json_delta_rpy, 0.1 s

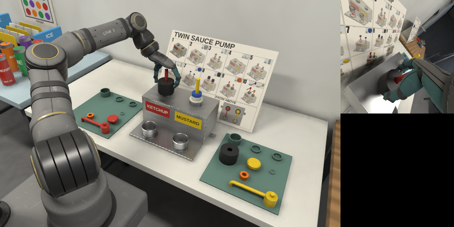R 548 69 160, 0 0 -100, 16 -99 0, 58, tips 12 4 105, 20 75 105, 5 74 105. Base. Camera -136 -322 616, 70 38 -60, 49 -87 2

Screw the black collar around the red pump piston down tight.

{"arm": {"position": {"x": 0.0, "y": -0.5, "z": -0.7}, "rotation": {"roll": 0.1, "pitch": 0.0, "yaw": 11.0}, "grip": 0.77}}
